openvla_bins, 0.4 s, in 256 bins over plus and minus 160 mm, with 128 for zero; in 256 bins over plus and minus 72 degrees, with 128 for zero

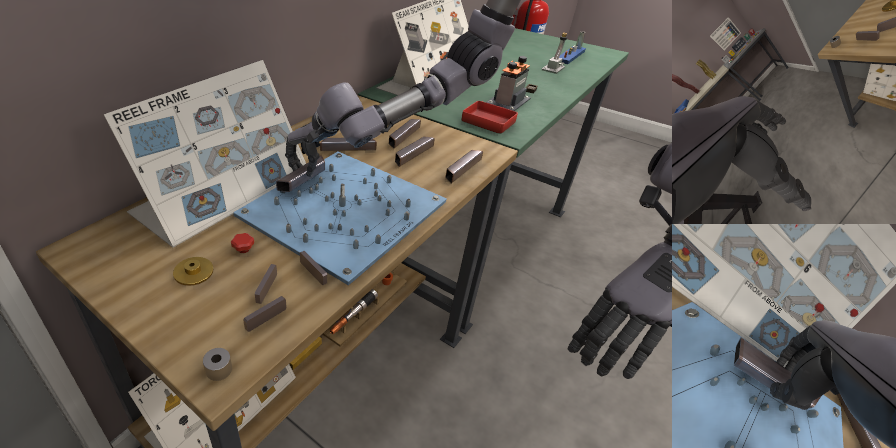R -80 -135 1198, 0 79 62, -77 -40 50, 24, tips 15 28 124, 22 67 125, 5 66 125, -12 43 55, -28 40 51. L 366 144 649, -1 79 62, 85 -32 42, 96, tips 15 12 123, 26 -105 124, 5 -106 125, -16 -106 122, -40 -102 103. Base. Camera 1546, 1 -79 -62

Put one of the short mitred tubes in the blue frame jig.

128 138 136 128 128 128 23 128 128 128 128 128 128 128 128 129 128 128 128 128 128 128 128 128 128 128 128 128 255 128 128 128 128 128 128 128 128 128 128 128 128 128 128 128 128 128 128
